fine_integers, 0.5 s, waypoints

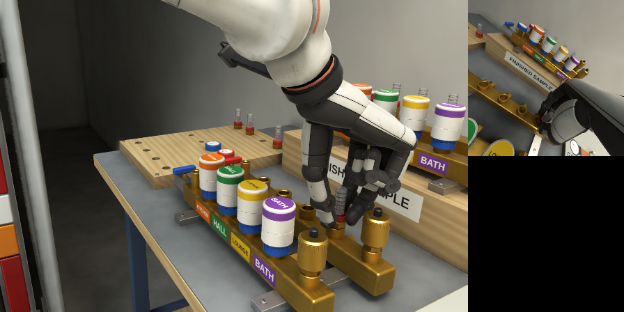R 590 -397 946, 2 -1 -100, 98 -20 2, 11, tips 21 48 176, 34 81 177, 9 79 177, -14 61 79, -31 59 72. Base. Camera 153 -672 1202, 62 70 -34, 75 -66 2
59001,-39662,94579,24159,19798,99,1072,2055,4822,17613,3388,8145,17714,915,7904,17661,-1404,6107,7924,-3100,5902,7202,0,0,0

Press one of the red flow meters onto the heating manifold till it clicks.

58821,-39517,92058,24218,19886,32,0,2461,8213,16315,3061,6659,17216,827,6627,17075,-1418,6125,7863,-3028,5858,7269,14,2,5
